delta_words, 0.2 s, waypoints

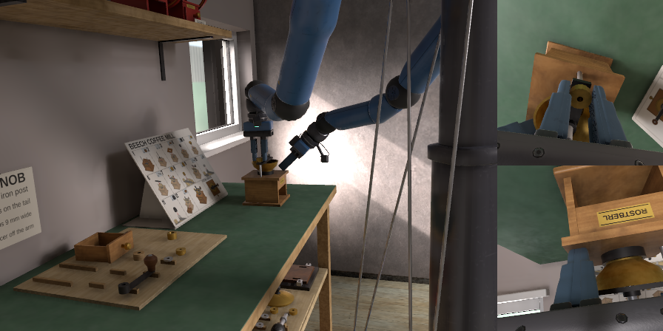R 110 300 1584, -68 69 24, -32 0 -95, 0. L 24 248 1497, 0 100 0, -97 -1 24, 24. Base. Camera 1219, -1 18 98, 100 6 0

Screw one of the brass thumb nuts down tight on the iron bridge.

R right 1 down 3 near 1 tipaway 0 open 1 L right 0 cw 25 close 23 B500500500
